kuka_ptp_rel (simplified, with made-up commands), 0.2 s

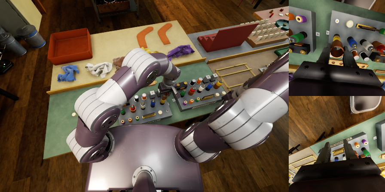R joints 51 12 34 106 0 28 -52, 269 -451 231, 1 -1 -100, -1 100 -1, 41. L joints -46 36 29 77 0 39 62, 374 -133 186, 0 1 -100, -27 96 1, 39. Torso joints 809. Base. Head 0 62. Camera 6 -3 866, 47 0 -88, 0 -100 0

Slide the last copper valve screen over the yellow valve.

R: PTP_REL {A1 0.01, A2 -0.07, A3 0.02, A4 0.07, A5 0.01, A6 -0.04, A7 -0.02}
L: PTP_REL {A1 -0.10, A2 1.41, A3 0.36, A4 -0.64, A5 -0.29, A6 -0.92, A7 0.34}
L: GRIP(28.6)
